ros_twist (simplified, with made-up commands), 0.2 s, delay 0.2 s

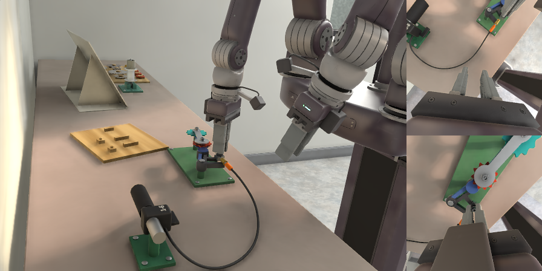R 348 -77 75, 1 0 -100, -74 -67 -1, 9. L 316 159 163, 18 -35 -92, -89 -46 0, 30. Base. Camera 718 709 419, -36 -87 -34, -93 35 7

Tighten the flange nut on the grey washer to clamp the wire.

right_twist: {linear: {x: 0.005, y: -0.002, z: 0.000}, angular: {x: 0.02, y: 0.05, z: -2.05}}
right_gripper: {position: 0.000}
left_twist: {linear: {x: 0.000, y: -0.002, z: 0.000}, angular: {x: 0.00, y: 0.00, z: 0.00}}
left_gripper: {position: 0.030}
cmd_vel: {linear: {x: 0.000, y: 0.000}, angular: {z: 0.00}}
